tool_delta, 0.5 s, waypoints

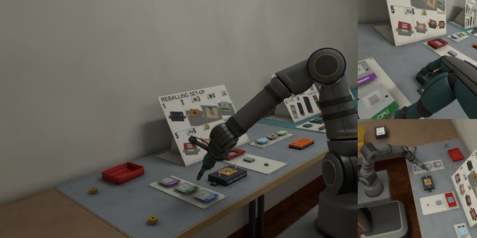R 61 424 1043, -44 88 20, 39 -1 92, 47, tips 13 -1 104, 13 80 106, 5 36 63. Base. Camera 487, -1 23 97, 100 5 0

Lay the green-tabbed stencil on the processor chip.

R514462509474519537499t500500500i500499500m500500500 B500500500
